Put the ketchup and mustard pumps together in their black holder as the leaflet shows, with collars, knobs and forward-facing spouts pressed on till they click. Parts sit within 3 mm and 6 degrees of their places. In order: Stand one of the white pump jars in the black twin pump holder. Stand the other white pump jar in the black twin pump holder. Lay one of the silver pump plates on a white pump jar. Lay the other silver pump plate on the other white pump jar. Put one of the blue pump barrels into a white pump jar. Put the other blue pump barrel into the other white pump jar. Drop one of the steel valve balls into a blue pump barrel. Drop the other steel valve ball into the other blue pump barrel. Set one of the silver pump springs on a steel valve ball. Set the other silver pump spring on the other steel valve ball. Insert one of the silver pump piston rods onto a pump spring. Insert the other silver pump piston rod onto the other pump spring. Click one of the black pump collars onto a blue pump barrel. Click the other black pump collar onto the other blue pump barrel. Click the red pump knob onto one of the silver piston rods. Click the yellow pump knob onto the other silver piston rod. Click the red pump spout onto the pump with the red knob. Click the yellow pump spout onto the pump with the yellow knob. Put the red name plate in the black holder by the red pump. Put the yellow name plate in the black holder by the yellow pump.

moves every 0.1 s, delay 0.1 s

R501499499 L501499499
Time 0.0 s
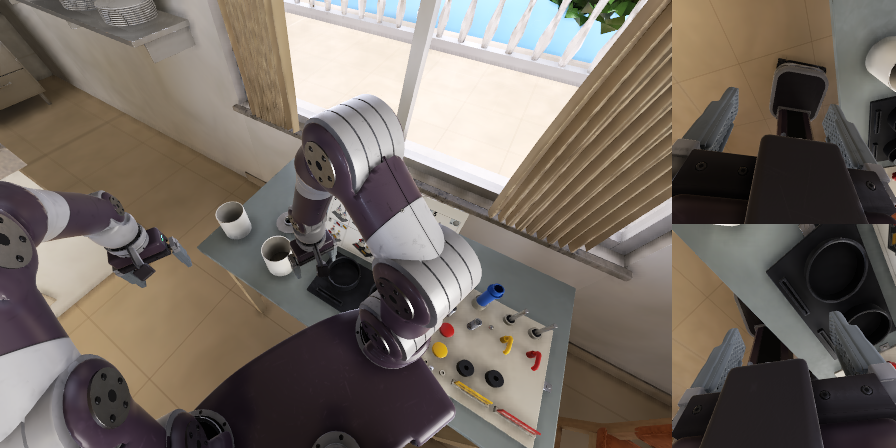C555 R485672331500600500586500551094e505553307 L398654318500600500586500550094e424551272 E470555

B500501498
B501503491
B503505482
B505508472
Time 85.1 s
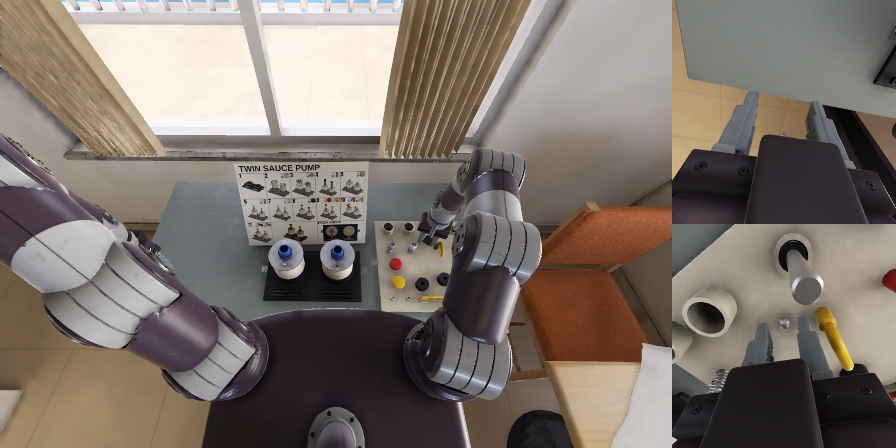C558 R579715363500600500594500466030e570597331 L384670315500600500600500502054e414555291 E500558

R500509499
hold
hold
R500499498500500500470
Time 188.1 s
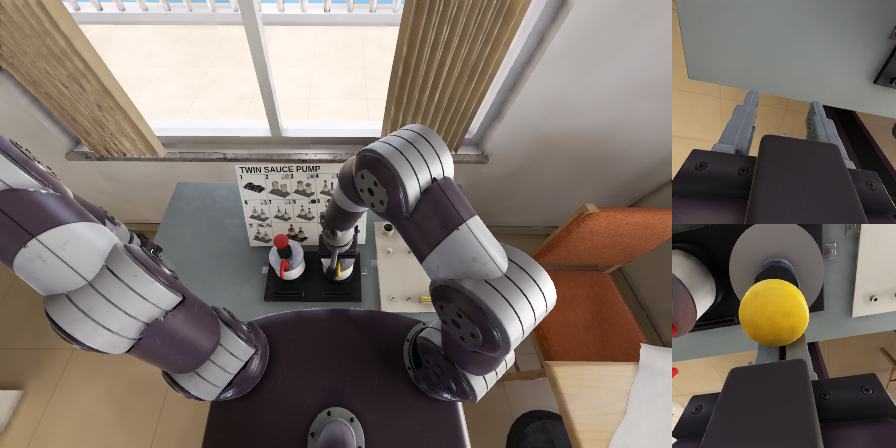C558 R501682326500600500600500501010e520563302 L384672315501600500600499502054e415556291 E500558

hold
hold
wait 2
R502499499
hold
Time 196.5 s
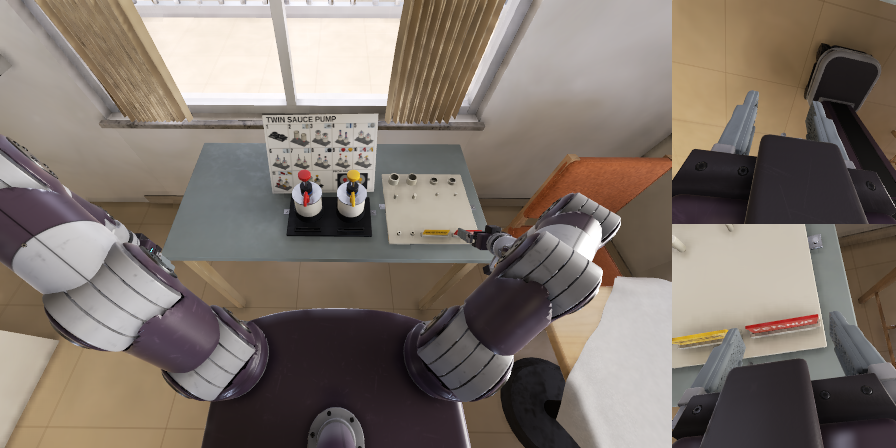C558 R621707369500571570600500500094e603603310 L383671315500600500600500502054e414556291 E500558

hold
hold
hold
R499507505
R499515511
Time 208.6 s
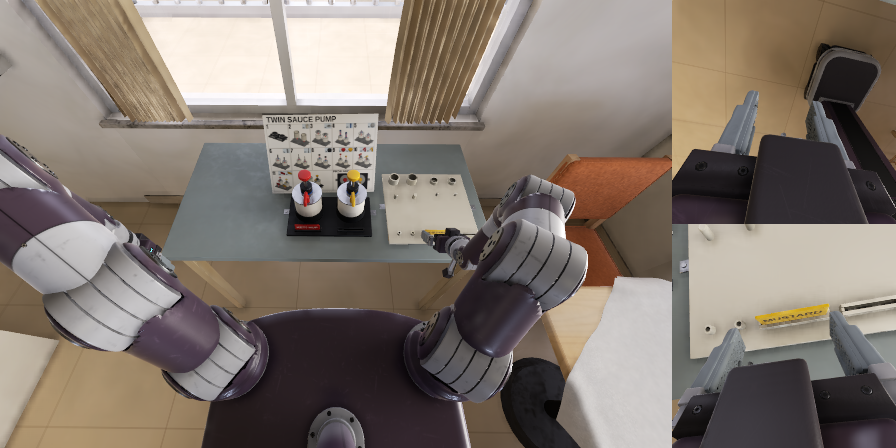C558 R590707367498571570600502501094e585599316 L383671315500600500600500502054e413556291 E500558

hold
hold
hold
hold
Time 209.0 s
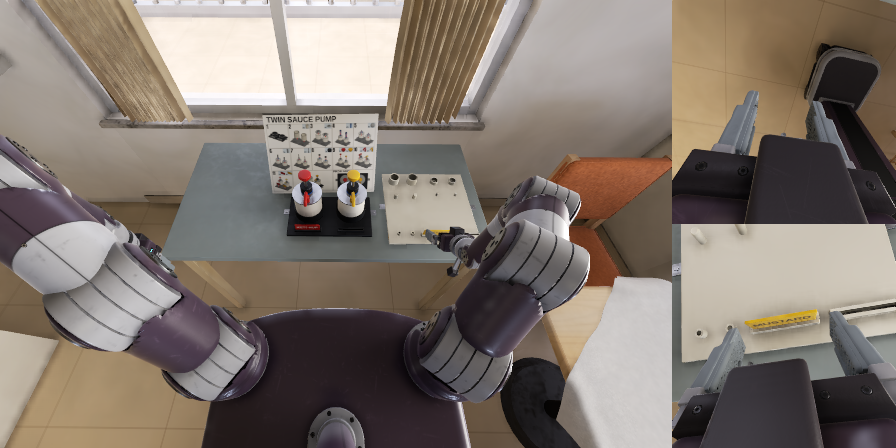C558 R593707367499571570600501501094e587599316 L384671315500600500600500502054e414556291 E500558

hold
hold
R499499500
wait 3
R499505505
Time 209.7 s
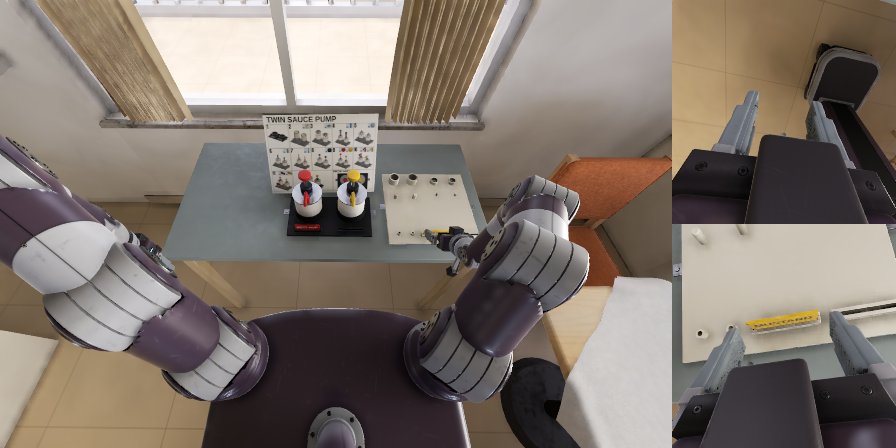C558 R592707367499571570600501501094e587599316 L384671315500600500600500502054e414556291 E500558

R497510510
R498513513
R499512512
R500510510
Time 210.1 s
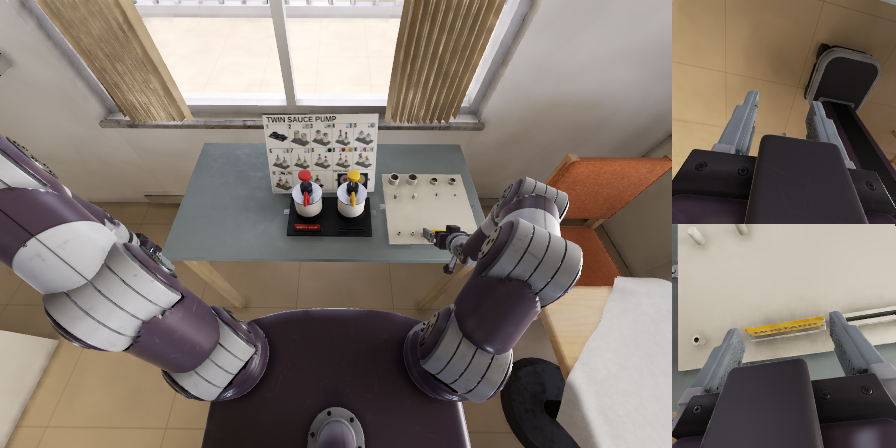C558 R592710371499571570600501501094e586603318 L384671315500600500600500502054e414556291 E500558

R500508508
R500505504
hold
hold
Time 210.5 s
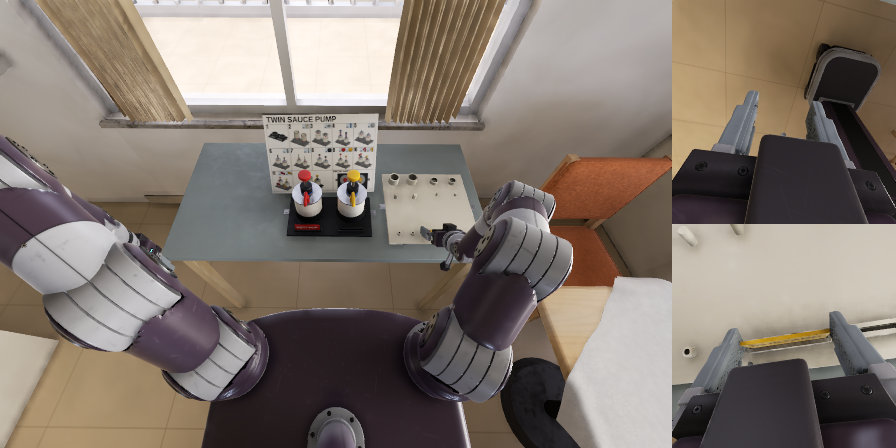C558 R591714375498571570600501501094e585607320 L384671315500600500600500503054e414556291 E500558

R500499499500500500460
R500499499500500500460
R500499500500500500460
R500499500501500500490
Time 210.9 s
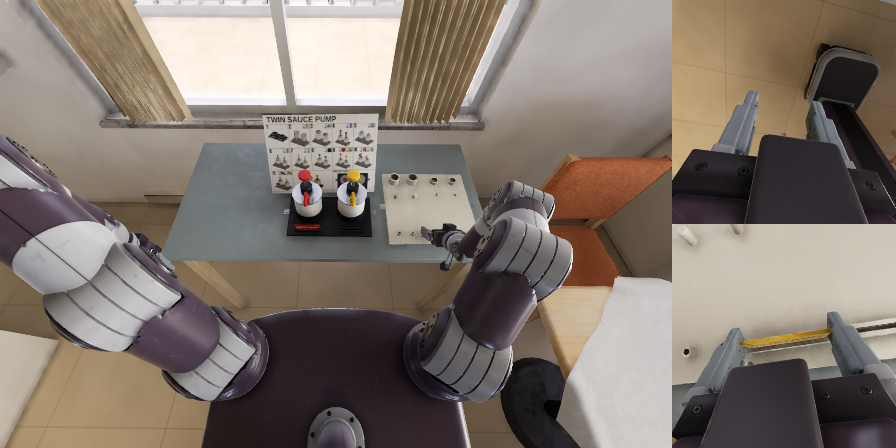C558 R591714375499571570600501501089e585607320 L384671315500600500600500503054e414556291 E500558

R500499499501500500490
R500499499500500500490
hold
hold
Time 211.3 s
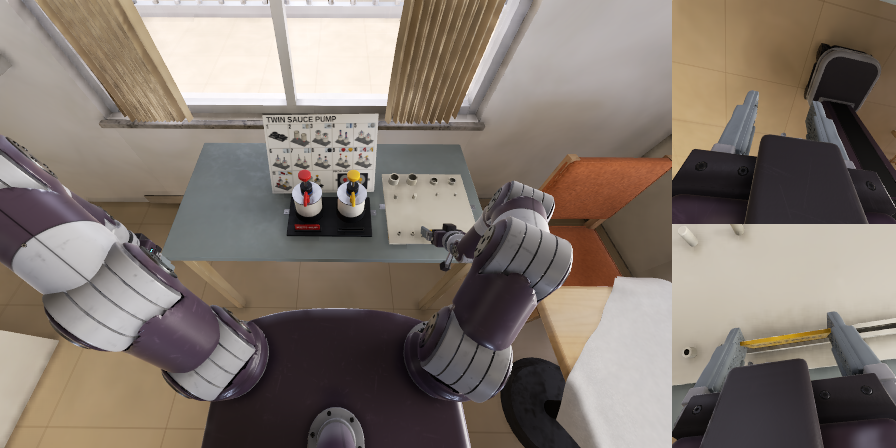C558 R591714375499571571600501501089e585607320 L384671315500600500600500502054e414556291 E500558

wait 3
R501491499
R500484499
R499481495
R496484489
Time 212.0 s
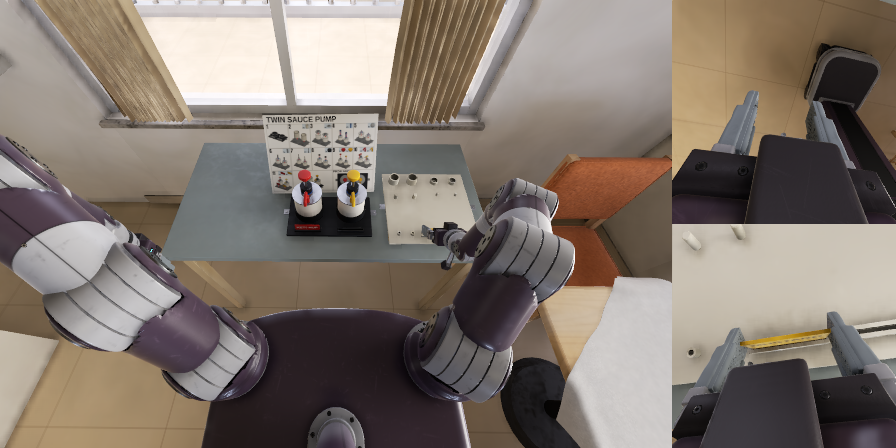C558 R591711375499571570600501501089e585604320 L383671315500600500600500502054e414556291 E500558

R491489479
R484494472
R473498476
R462499486
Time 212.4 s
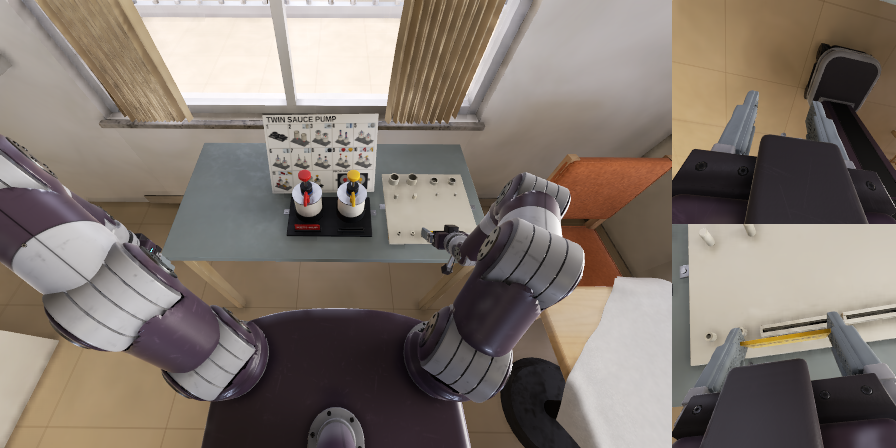C558 R588707367499571570600501501089e584598317 L384671315500600500600500502054e414556291 E500558

R453499494
R447499498
R445500499
R445500499500500499500
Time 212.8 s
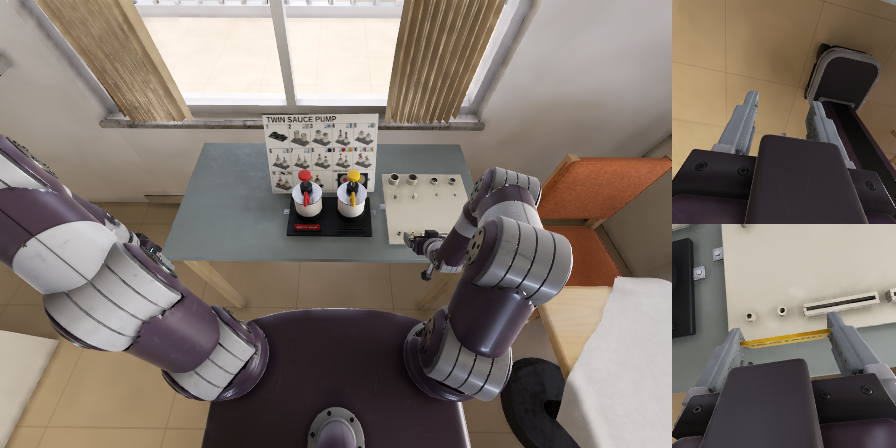C558 R569706364499571570600501501089e570597321 L384671315500600500600500502054e414556291 E500558

R445499498
R445499499
R445499500501499500500
R446499501
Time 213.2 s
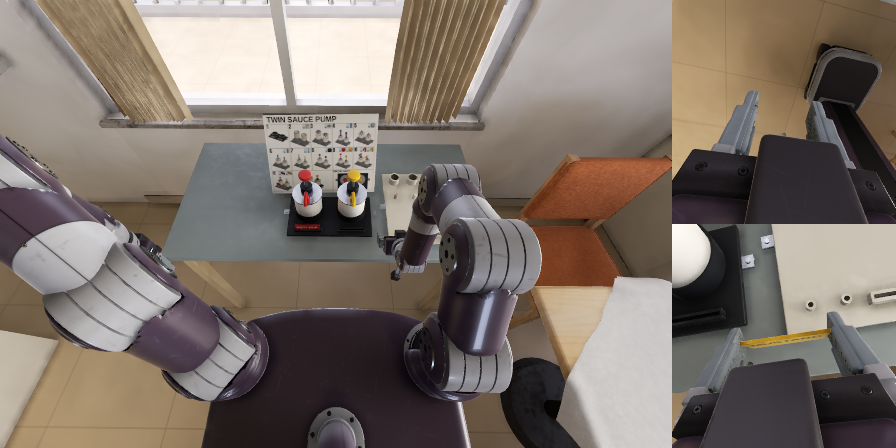C558 R546706364500571570600500500089e547597324 L384671315500600500600500503054e414556291 E500558

R447499504
R450500510
R459500521500500500500
R469499531
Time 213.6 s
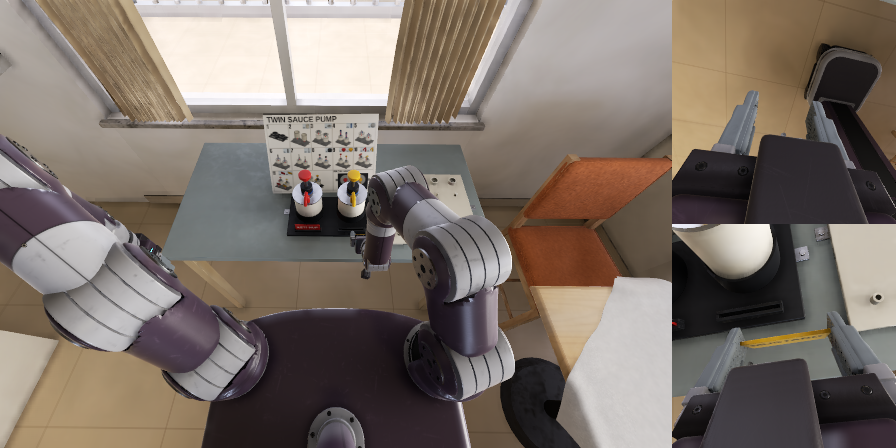C558 R526707365500570571600500500089e526598321 L384671315500600500600500503054e414556291 E500558

R480499531
R488499524
R495498513
R499498504
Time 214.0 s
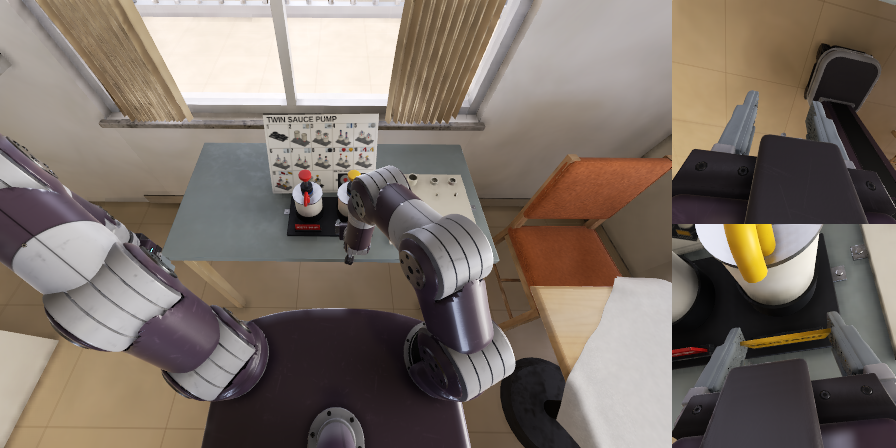C558 R513707377500571571600500500089e520599322 L384671315500600500600500502054e414556291 E500558

hold
hold
hold
hold
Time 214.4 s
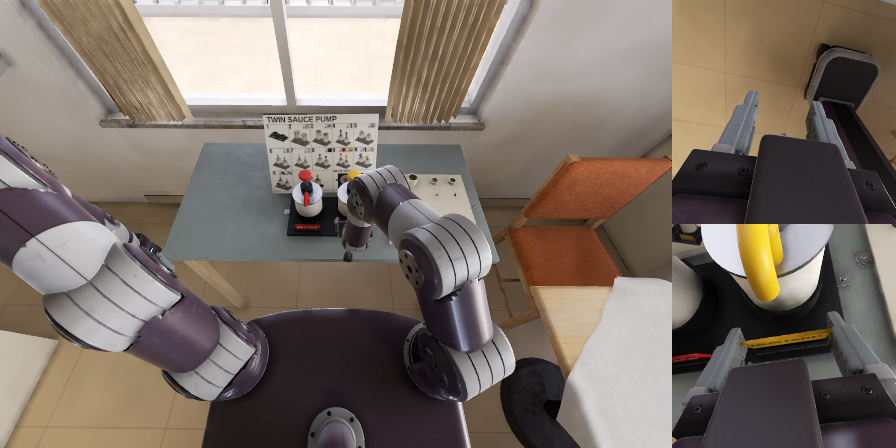C558 R512706378499570571600500500089e520599323 L384671315501600500600499503054e414556291 E500558

hold
R502499499
hold
R502499499
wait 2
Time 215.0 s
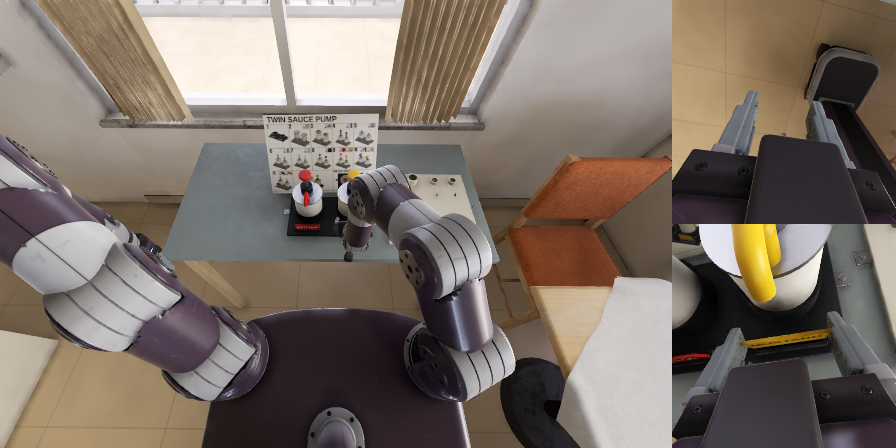C558 R513706378499570571600500500089e521599323 L384671315501600500600499503054e414556291 E500558

R502504497500500497500
R502509496500500494500
R501509497
R501506498
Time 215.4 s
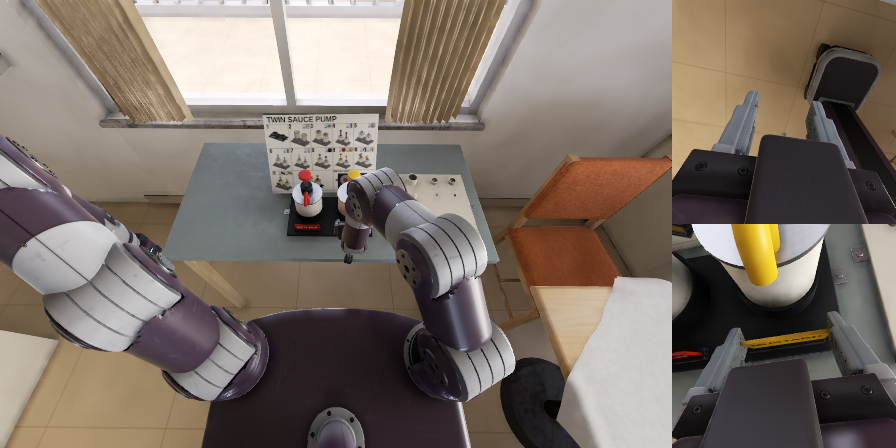C558 R513709378503571571600495501089e519601323 L384671315500600500600500503054e414556291 E500558

R501502500
R502502501
R501502502
hold
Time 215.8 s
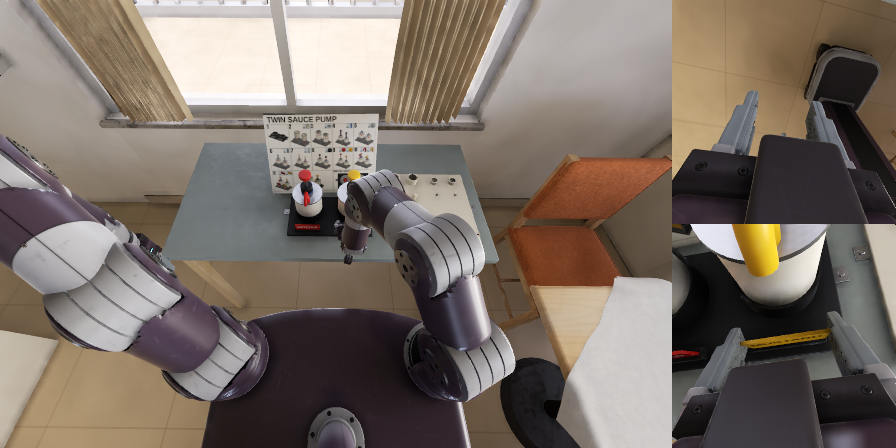C558 R513710378502570571600496501089e519603324 L384671315500600500600500503054e414556292 E500558

R501502503
hold
R501503501
R499501498501500501500
